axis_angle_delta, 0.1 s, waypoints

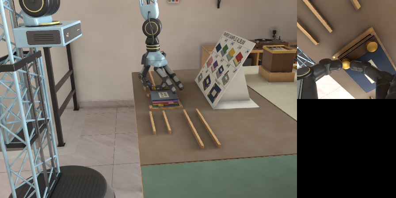R 547 -55 42, 0 0 -100, 80 -59 0, 15, tips 0 -21 156, 30 126 155, 0 17 159, -30 126 155. Camera 526 -1330 448, -1 94 -34, 100 -1 -3

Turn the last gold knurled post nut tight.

position: 0.0 0.0 0.0; rotation: -0.01 0.00 -1.00 43.2; gripper: 0.1; thumb: 0.0 1.4 -0.8; index: 0.0 0.0 0.0; middle: 0.0 -2.4 -1.5; ring: 0.0 0.0 0.0
